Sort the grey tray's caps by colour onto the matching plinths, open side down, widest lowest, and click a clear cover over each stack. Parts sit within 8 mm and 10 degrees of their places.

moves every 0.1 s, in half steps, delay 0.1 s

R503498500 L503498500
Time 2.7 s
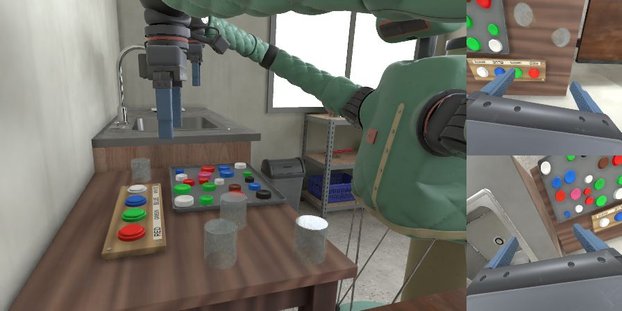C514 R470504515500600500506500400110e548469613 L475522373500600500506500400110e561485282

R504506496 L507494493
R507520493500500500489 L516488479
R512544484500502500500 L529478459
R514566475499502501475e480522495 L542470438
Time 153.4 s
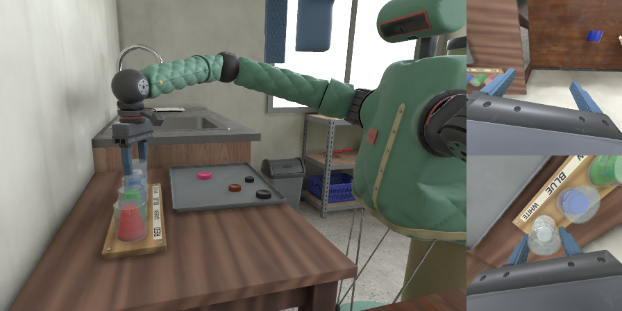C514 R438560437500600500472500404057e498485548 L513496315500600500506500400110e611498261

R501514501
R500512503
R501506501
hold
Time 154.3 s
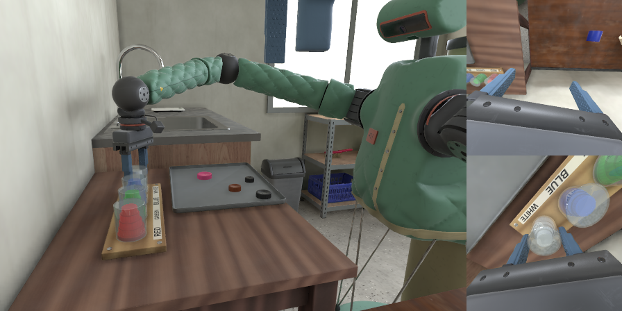C514 R438564437500600500472499404057e497486548 L513496315500600500506500400110e611498260

R501518501
R501522501
hold
hold
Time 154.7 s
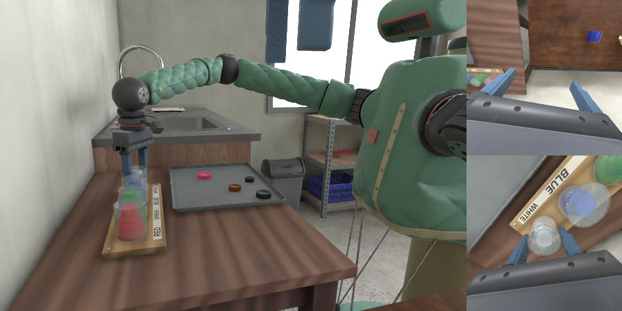C514 R437564437500600499472499404057e497487547 L513496316500600500506500400110e611497261

R504508501
R504496501
R504494501
R504492501
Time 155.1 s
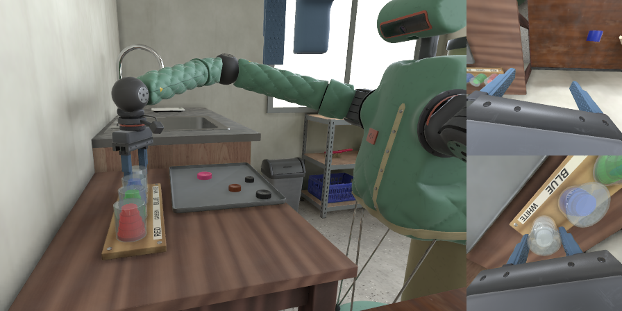C514 R437564437500600500472500404057e497487548 L512497315500600500506500400110e611498261

hold
hold
R503496503
hold
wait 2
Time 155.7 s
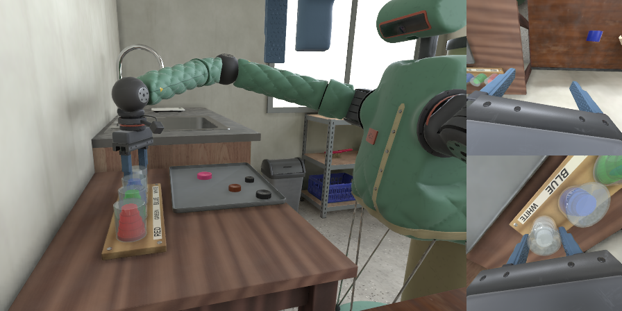C514 R437564437500600499472499404057e497487548 L513496315500600500506500400110e611498260

hold
hold
hold
hold
R503496503500500500517
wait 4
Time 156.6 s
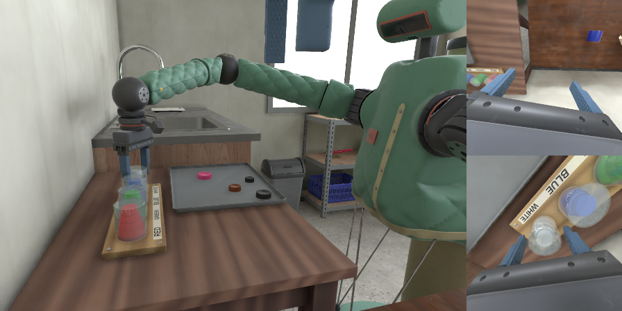C514 R438564437500600500472499404074e497487548 L513496315500600500506500400110e611497261

R501488501
R503470500
R506446500
R513426501500500500506
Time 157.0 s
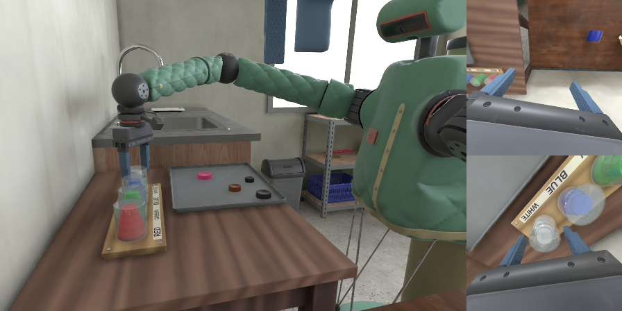C514 R438560437500600500472500404074e498486548 L512496315500600500506500400110e611498261

R526416504
R538408505e514460502
R544408505e517454502
R544418505
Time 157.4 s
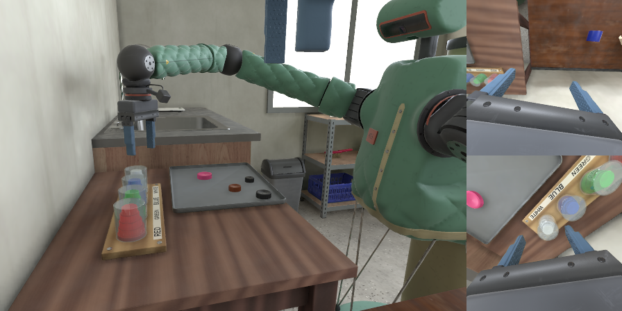C514 R443543437500600500472500404080e501478550 L513496315500600500506500400110e611498261

R537436504
R526458504
R514476502
hold
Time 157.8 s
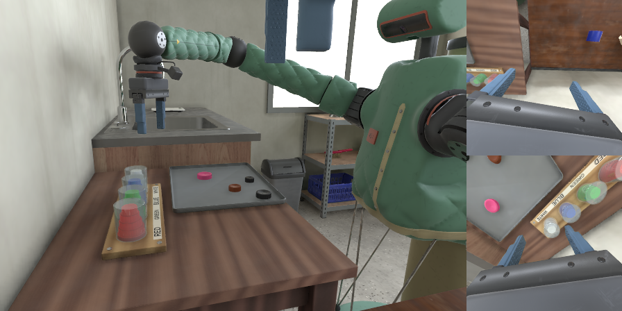C514 R450531438500600500472500404080e505470553 L513496315500600500506500400110e611497261

R503496503
hold
hold
hold
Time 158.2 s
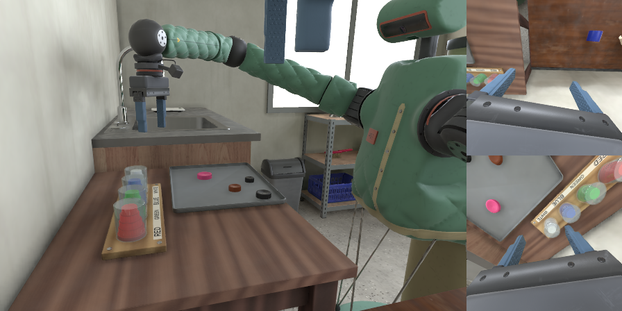C514 R450531438500600500472500404080e505470553 L512496315500600500506500400110e611497261

hold
hold
hold
hold
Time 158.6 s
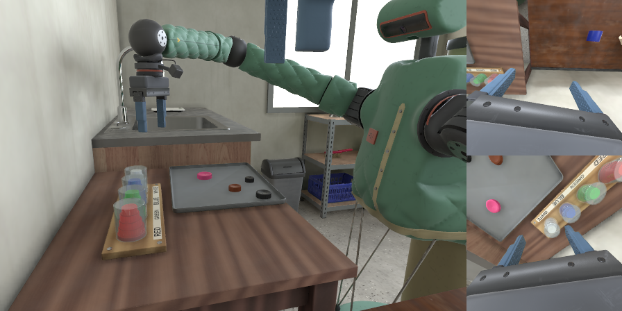C514 R450531438500600500472500404080e505470553 L513496315500600500506500400110e611497261

done
